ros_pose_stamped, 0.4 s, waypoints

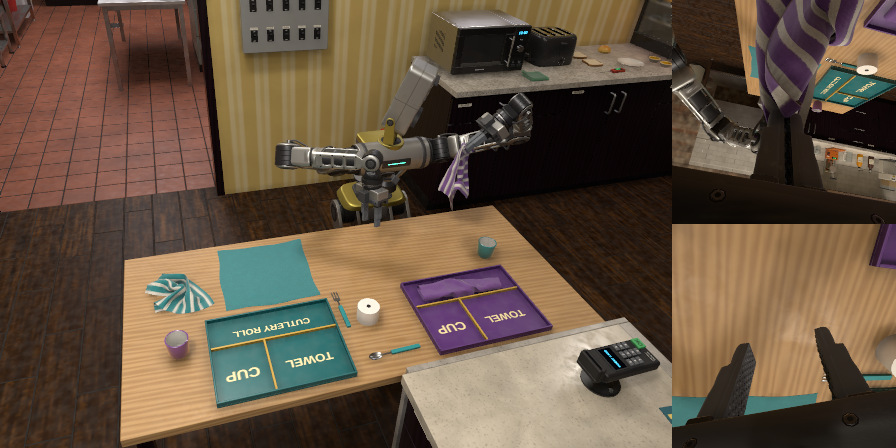R 398 -211 172, 17 0 -98, 93 33 16, 51. L 366 129 388, -2 -77 -64, 100 -2 0, 2. Base. Camera 1708 -798 1178, -77 27 -58, 30 95 4
right_pose: {position: {x: 0.3980, y: -0.2110, z: 0.1721}, orientation: {x: 0.577, y: 0.812, z: 0.049, w: 0.073}}
right_gripper: {position: 0.0505}
left_pose: {position: {x: 0.3659, y: 0.1293, z: 0.3880}, orientation: {x: 0.647, y: 0.635, z: -0.303, w: 0.294}}
left_gripper: {position: 0.0024}
base: {forward: 0.0000, left: 0.0000, turn_left: 0.000}

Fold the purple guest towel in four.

left_pose: {position: {x: 0.3658, y: 0.1292, z: 0.3880}, orientation: {x: 0.646, y: 0.635, z: -0.303, w: 0.294}}
left_gripper: {position: 0.0032}
base: {forward: 0.0000, left: -0.0001, turn_left: 0.000}
